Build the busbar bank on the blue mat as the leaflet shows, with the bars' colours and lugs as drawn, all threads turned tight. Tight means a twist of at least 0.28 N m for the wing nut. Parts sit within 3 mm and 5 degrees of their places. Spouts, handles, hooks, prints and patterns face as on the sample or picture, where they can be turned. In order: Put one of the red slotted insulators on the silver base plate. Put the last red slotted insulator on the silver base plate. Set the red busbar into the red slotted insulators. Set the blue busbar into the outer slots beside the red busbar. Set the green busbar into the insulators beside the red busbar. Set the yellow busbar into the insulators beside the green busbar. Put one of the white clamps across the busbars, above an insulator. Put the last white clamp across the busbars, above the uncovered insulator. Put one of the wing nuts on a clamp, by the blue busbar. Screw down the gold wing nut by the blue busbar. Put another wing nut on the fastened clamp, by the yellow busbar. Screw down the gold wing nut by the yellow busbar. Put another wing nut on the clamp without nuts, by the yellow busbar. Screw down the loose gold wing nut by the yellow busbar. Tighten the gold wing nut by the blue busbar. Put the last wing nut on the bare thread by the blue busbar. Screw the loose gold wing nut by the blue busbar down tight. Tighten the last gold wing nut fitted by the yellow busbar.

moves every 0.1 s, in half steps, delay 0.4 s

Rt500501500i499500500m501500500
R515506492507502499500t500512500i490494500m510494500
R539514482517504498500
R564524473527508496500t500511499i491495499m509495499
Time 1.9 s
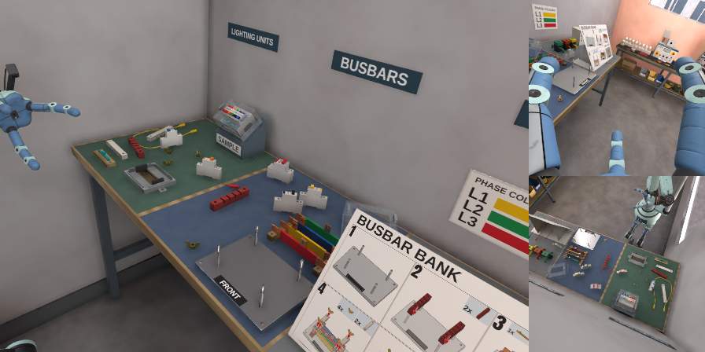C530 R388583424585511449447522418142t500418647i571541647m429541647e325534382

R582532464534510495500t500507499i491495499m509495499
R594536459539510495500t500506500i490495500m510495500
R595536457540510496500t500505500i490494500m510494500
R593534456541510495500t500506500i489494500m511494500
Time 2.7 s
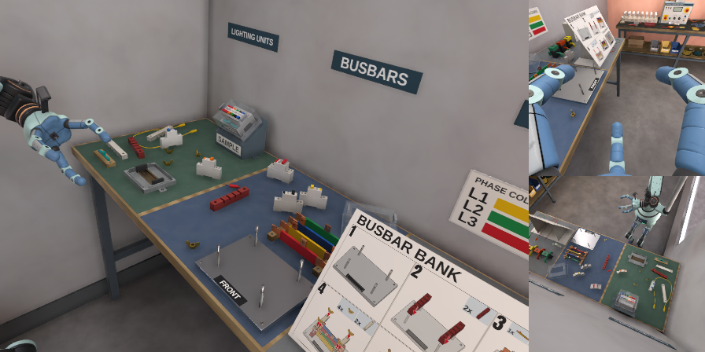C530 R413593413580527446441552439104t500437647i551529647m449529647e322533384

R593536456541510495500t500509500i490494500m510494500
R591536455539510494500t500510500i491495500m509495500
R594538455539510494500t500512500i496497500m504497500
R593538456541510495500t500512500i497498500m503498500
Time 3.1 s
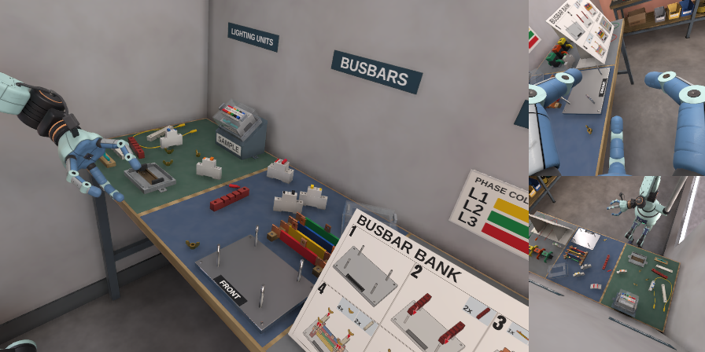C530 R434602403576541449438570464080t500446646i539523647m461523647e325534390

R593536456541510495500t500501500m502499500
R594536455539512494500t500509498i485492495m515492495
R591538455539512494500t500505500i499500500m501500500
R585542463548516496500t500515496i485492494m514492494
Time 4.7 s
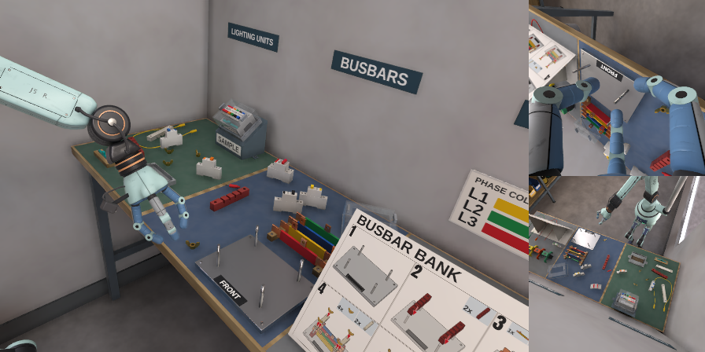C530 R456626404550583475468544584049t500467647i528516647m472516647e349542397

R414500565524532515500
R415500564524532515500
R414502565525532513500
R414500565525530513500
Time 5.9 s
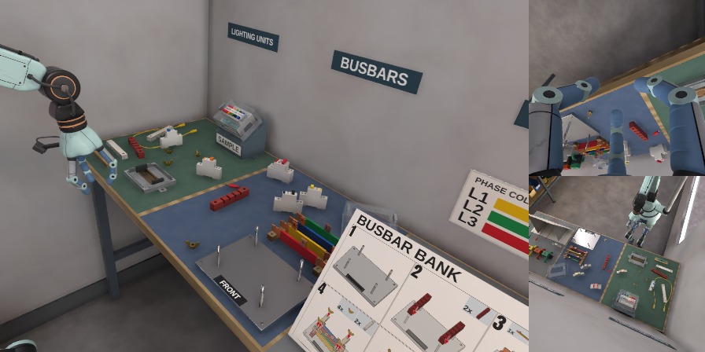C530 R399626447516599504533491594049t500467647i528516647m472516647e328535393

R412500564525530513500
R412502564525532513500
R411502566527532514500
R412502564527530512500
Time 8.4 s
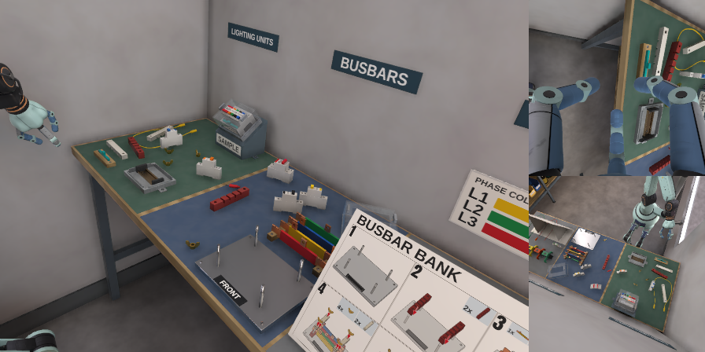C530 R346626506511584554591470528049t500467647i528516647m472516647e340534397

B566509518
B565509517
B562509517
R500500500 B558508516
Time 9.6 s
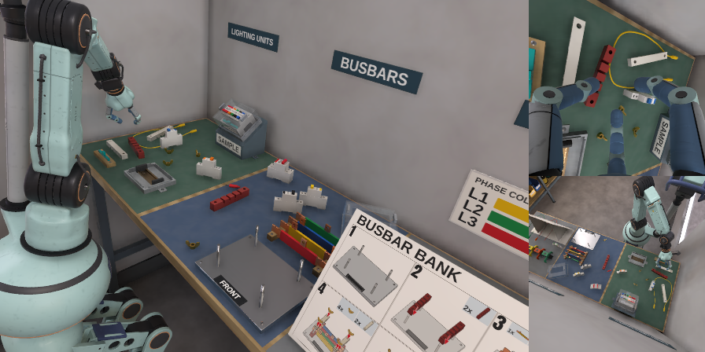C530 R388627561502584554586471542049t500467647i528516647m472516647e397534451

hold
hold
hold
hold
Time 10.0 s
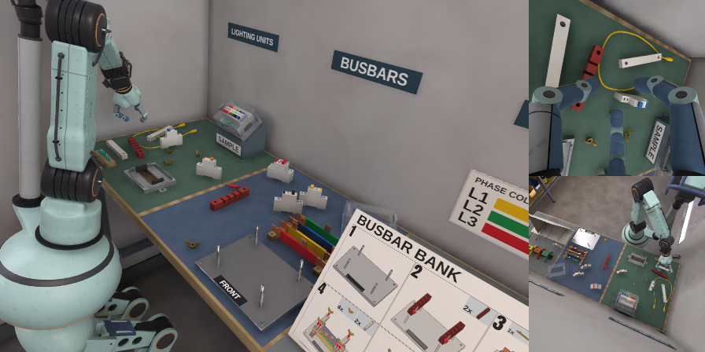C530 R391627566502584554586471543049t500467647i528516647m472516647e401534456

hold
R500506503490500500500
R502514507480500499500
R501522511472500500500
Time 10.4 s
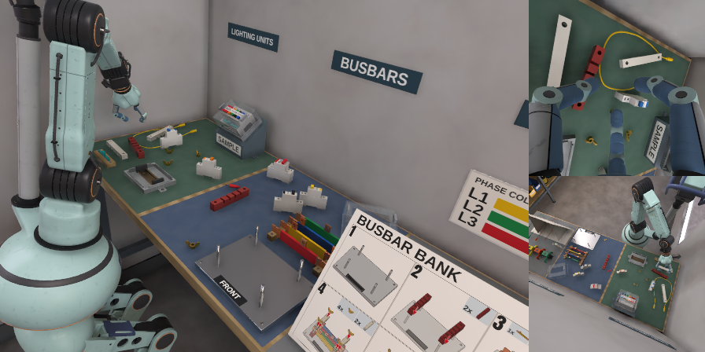C530 R390627565502584554586471543049t500467647i528516647m472516647e401534456

R500526510465500503500
R501526508463500501500
R501528508463500501500
R499528507463500501500
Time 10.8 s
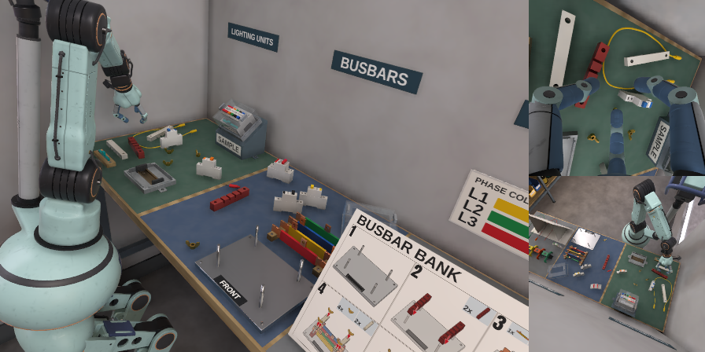C530 R391629566502589546585475545049t500467647i528516647m472516647e401534460

R501528506466500501500
R500522503473500502500
R500516503482500501500
R500508500490500500500
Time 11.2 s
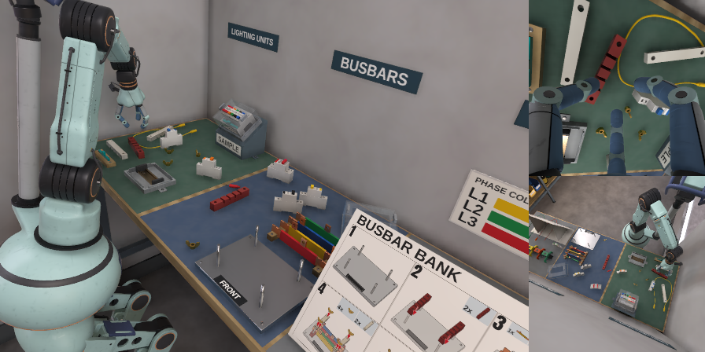C530 R391635567501598519586490550049t500467647i528516647m472516647e400537475

R500502500
hold
hold
R498524499
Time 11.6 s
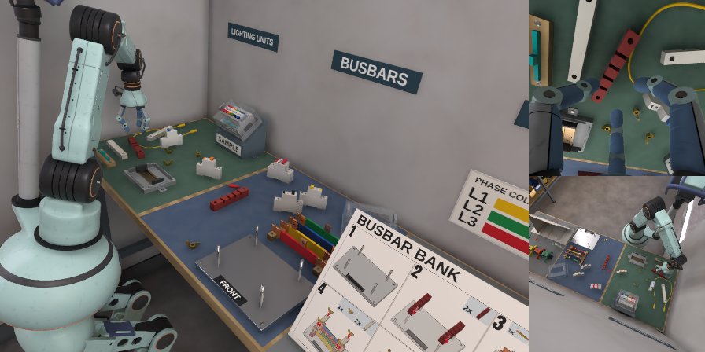C530 R391639567500600501586500552049t500467647i528516647m472516647e399541488

R497550498500498500500
R497560498
R498558499
R500554497
R500544500502500501500
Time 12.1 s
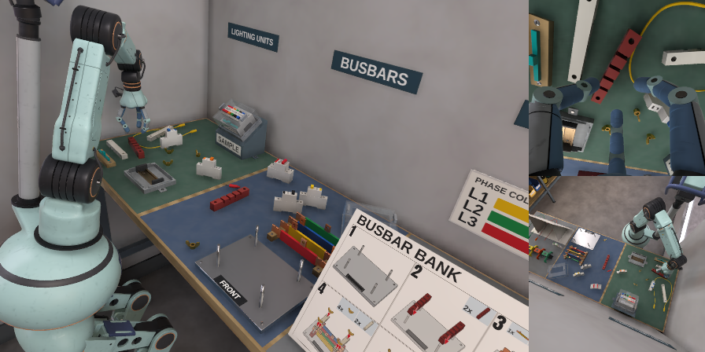C530 R390641567500600500586500552049t500467647i528516647m472516647e399542489

R500526500
hold
hold
hold
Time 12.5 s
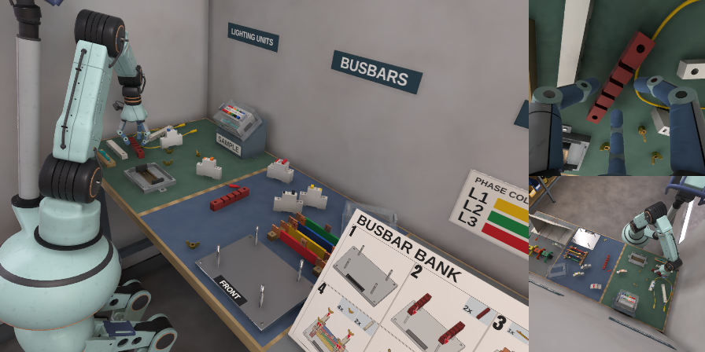C530 R390654567500600500585500552049t500467647i528516647m472516647e399545495

Rt500508501i495497500m505497500
R500500500t500506502
Rt500506502i495497500
Rt500506502
Rt500507501
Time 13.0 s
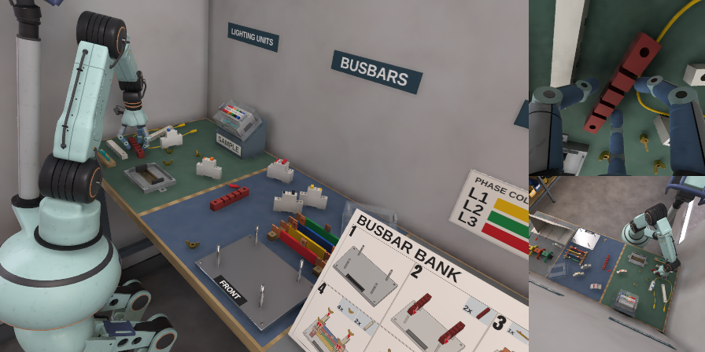C530 R390657567500600501585500552049t500467647i528516647m472516647e399546496

Rt500509500m501500500
Rt500510498
Rt500512497m501499500
Rt500512496i499498499m501497499
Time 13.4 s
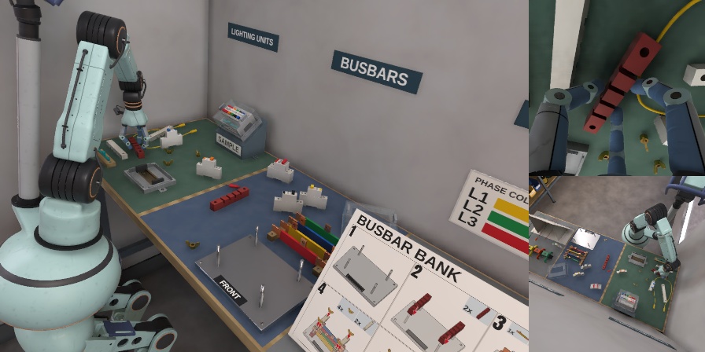C530 R390657567500600501585500552037t500475649i523513647m476514647e399546496

Ri499496498m501495499
Ri499493497m501492498
Ri498490498m502490498
R500496500i498489498m503489498
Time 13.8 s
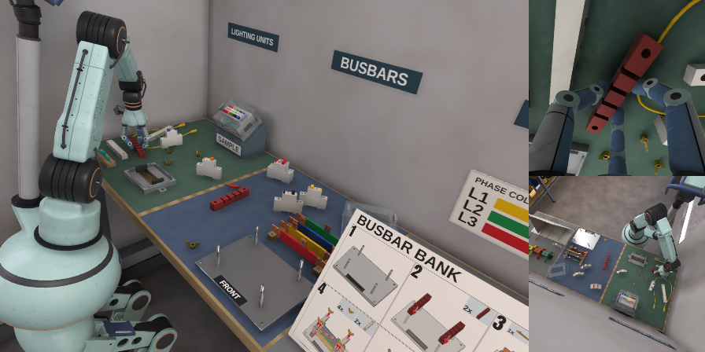C530 R390657567500600501585500552034t500481650i523515647m477516647e399546496

R500474500
R500450500
R502436497500502500500
R506430492500504500500
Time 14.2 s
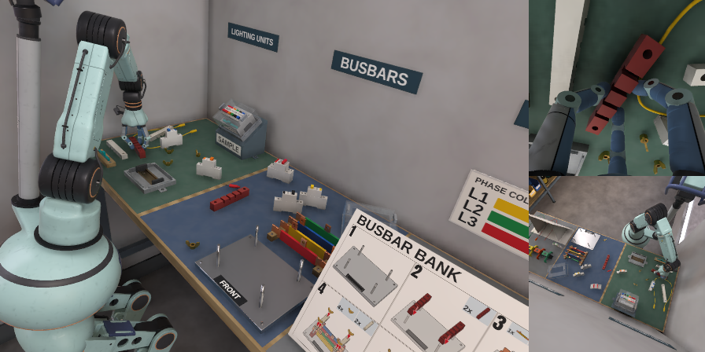C530 R390657567500600501585500552033t500482650i523515646m477515647e399546496

R518422481500510500500
R532424467498516499500
R553440450498520499500
R568464434499524502500
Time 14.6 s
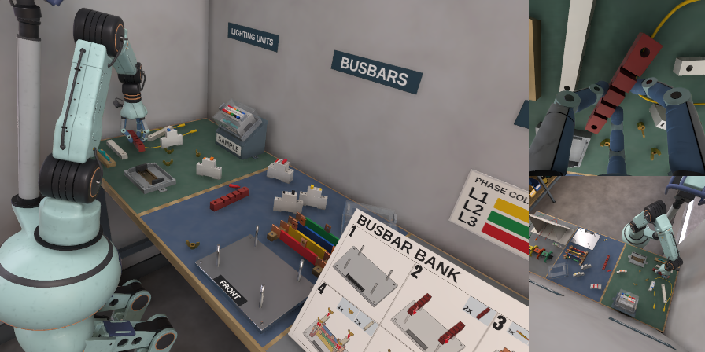C530 R390648566500600501585500552032t500480650i523513646m477513647e399543491

R576482425499526502500
R578494422498524499500
R578498422498524499500
R580500423498524499500
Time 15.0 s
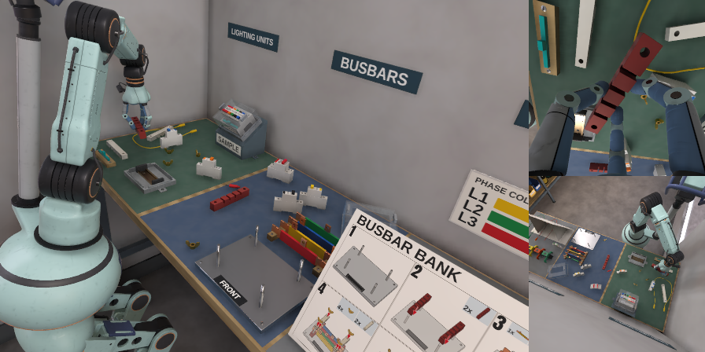C530 R397633559500600501591499542032t500480650i523513646m477513647e401538479

R580500423498522499500
R578500422498522499500
R579500420498524499500
R578500422498524499500
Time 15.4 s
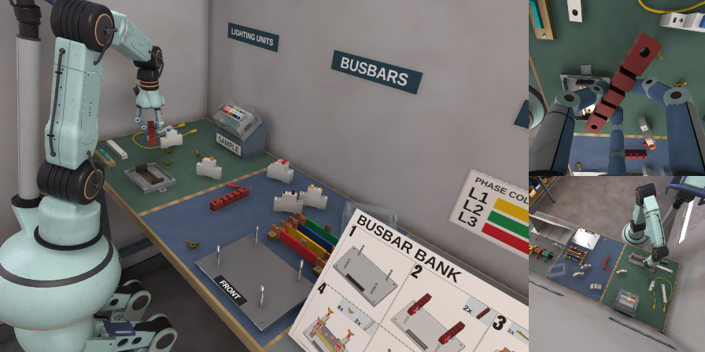C530 R414630542499600501597500524032t500480650i523513646m477513647e401535464

R580500423498524499500
R581500421498524499500
R578498422497522498500
R576498418497524498500
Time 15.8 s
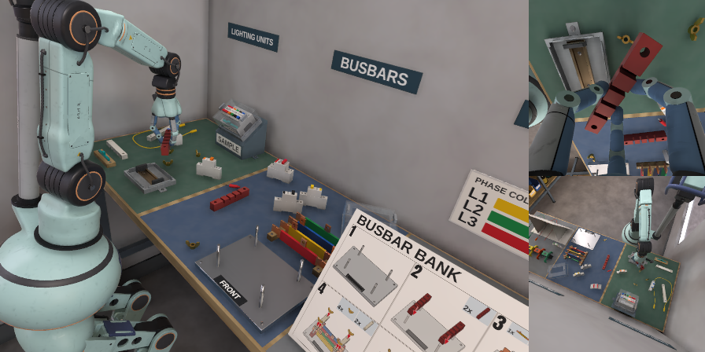C530 R431630525499600501600501507032t500480650i523513646m477513647e397533454

R569496414498524499500
R564494408498524499500
R558492405498524499500
R552490403497522498500
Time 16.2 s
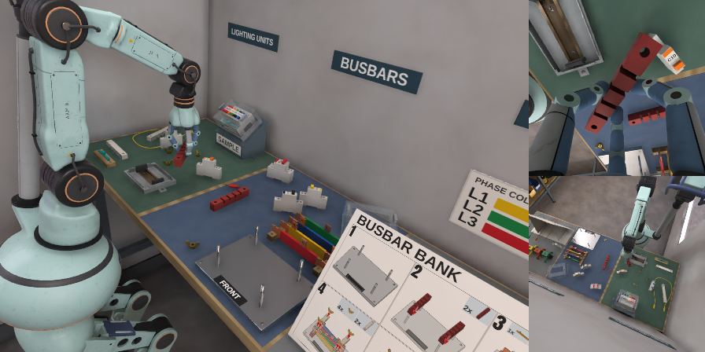C530 R448630508499600501599501489032t500480650i523513646m477513647e392533453

R549490401498522493500
R550492399499524489500
R547496399499524482500
R546500401500522477500
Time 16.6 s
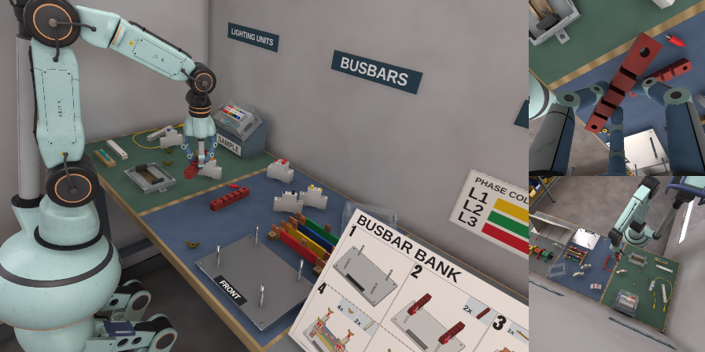C530 R462629489499600501595501470032t500480650i523513646m477513647e389533457

R546502401500522477500
R549504401501524483500
R549508401500524497500
R550512399500524510500
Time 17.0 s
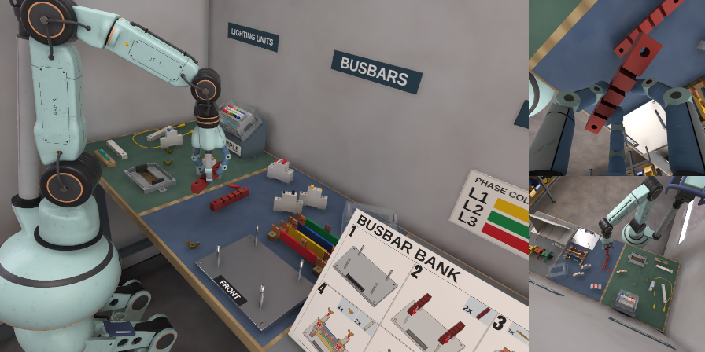C530 R473627467508600501588494454032t500480650i523513646m477513647e388533460

R551514400501524518500
R551514405501522521500
R541512423501518518500
R528508446500512513500
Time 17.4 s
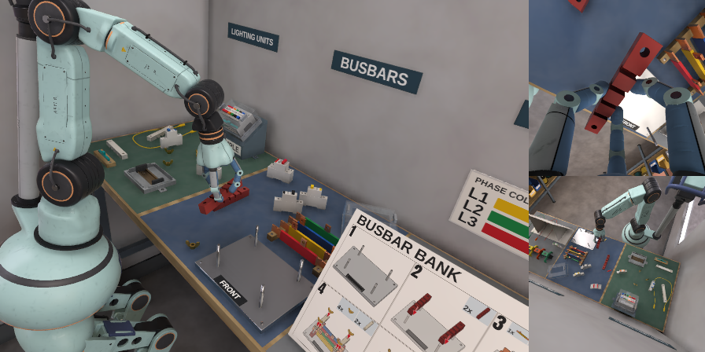C530 R483628446518598501578486439032t500480650i523513646m477513647e394534463

R512504472498506506500
hold
hold
R502500501500500500500
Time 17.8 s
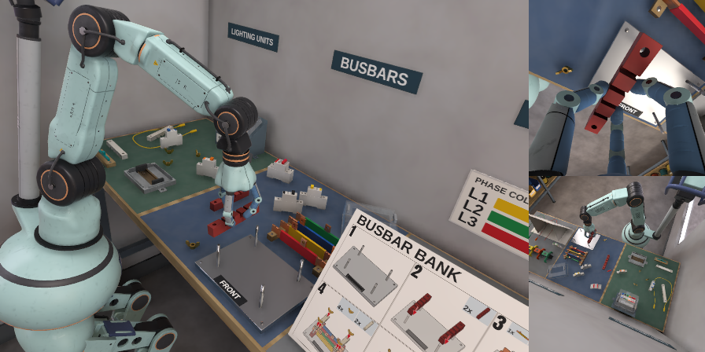C530 R493630426504600501568498427032t500480650i523513646m477513647e416537456

hold
hold
R500502503502500501500
R500506503
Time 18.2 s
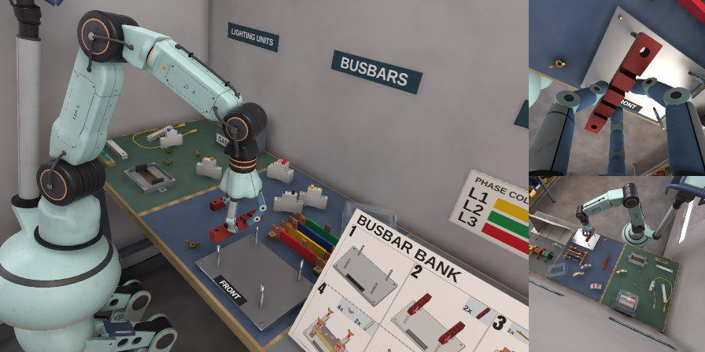C530 R495631422501600500566499425032t500480650i523513646m477513647e420539454

R503510502502502504500
R503510502503502505500
R503510502
R503508502503500502500
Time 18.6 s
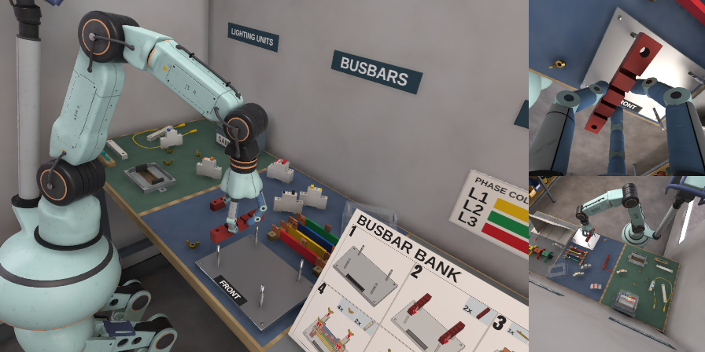C530 R495631423500600500566500425032t500480650i523513646m477513647e421539454

R502508504503500502500
R502508501503500502500
R502508501503500502500
R503508502503500502500
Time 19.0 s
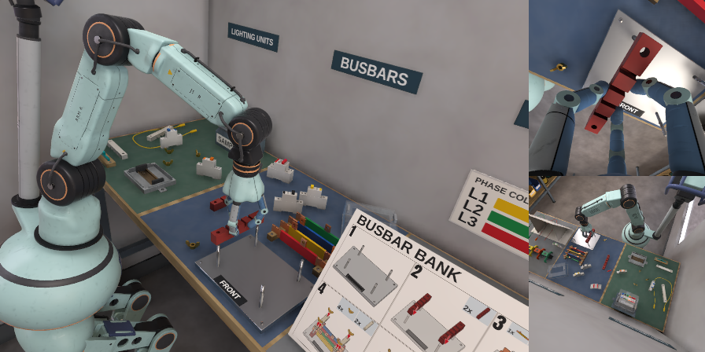C530 R496634423498600502565503424032t500480650i523513646m477513647e423540453

R503510502
R500510500
R500510500
R500508500
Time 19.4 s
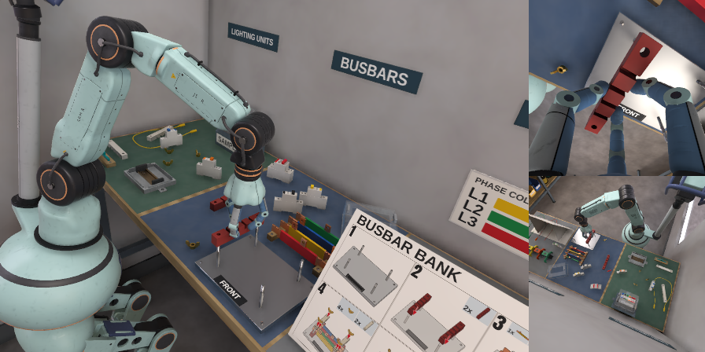C530 R496635424495600505565506424032t500480650i523513646m477513647e425541452

R500506500
hold
hold
hold
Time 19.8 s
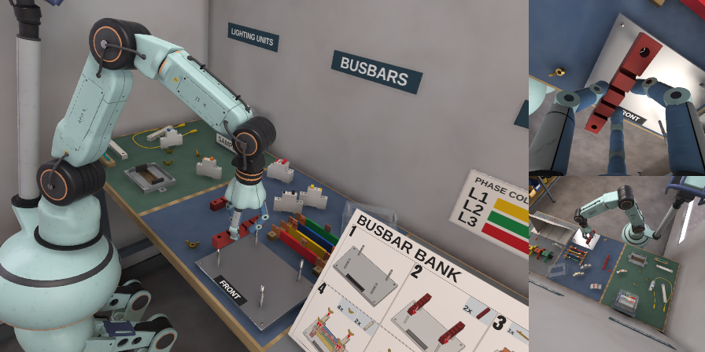C530 R496638424495600505565507425032t500480650i523513646m477513647e427541451

R500516500
R500536500
R500546500
R500546500
